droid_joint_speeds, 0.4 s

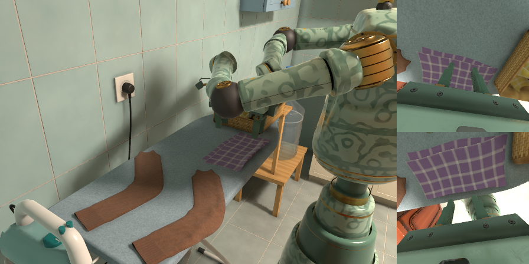R joints 90 -9 -102 95 109 -97 136, 317 115 970, 7 -1 -100, -1 -100 1, 41. L joints 71 28 -75 97 111 -117 -76, 456 111 970, -4 -2 -100, -1 -100 2, 40. Torso joints 389. Base. Camera 18 1008 1416, 46 -77 -44, -85 -52 3

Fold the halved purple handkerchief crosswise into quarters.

[0.01, -0.02, -0.01, -0.01, 0.00, 0.00, 0.06, 0.63, 0.00, -0.01, 0.01, -0.02, 0.02, 0.00, -0.04, 0.63, 0.000, 0.000, 0.000, 0.000]
